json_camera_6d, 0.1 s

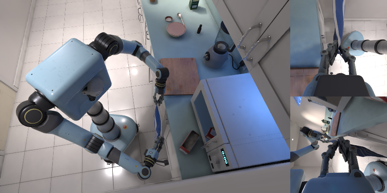R 96 256 1062, 44 -70 56, 26 70 67, 2. L 84 47 1182, -10 83 56, -99 -2 -13, 2. Camera 1147, -2 -45 -89
{"right": {"position": [0.096, 0.256, 1.062], "rotation": [0.858, 0.152, -0.490, 0.258, 0.698, 0.668], "gripper": 0.002}, "left": {"position": [0.084, 0.047, 1.182], "rotation": [0.097, 0.564, -0.820, -0.991, -0.025, -0.134], "gripper": 0.002}}

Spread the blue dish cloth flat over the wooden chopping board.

{"right": {"position": [0.100, 0.256, 1.061], "rotation": [0.871, 0.213, -0.442, 0.187, 0.688, 0.701], "gripper": 0.001}, "left": {"position": [0.092, 0.046, 1.183], "rotation": [0.082, 0.579, -0.811, -0.996, 0.023, -0.084], "gripper": 0.000}}
